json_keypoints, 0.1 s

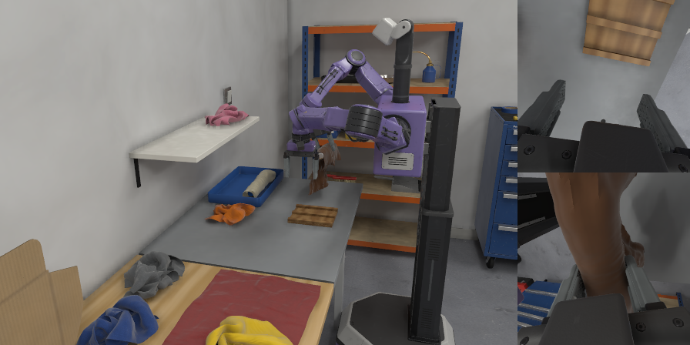R 339 -72 202, -34 0 -94, 94 1 -34, 51. L 378 266 202, 0 0 -100, -100 0 0, 93. Base. Camera 57 1772 732, 29 -90 -32, -95 -30 -3
{"right": {"points": [380.2, -72.1, 314.7, 305.8, -72.3, 214.0, 373.0, -71.9, 189.7]}, "left": {"points": [377.9, 265.8, 322.1, 321.0, 265.6, 202.3, 434.0, 265.7, 202.0]}, "base": [0.0, 0.0, 0.000]}

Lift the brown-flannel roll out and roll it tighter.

{"right": {"points": [380.2, -71.9, 317.2, 310.3, -72.2, 215.0, 368.2, -71.8, 193.9]}, "left": {"points": [377.1, 262.1, 309.9, 320.2, 246.2, 191.1, 433.2, 246.3, 190.7]}, "base": [-0.1, 0.0, 0.000]}
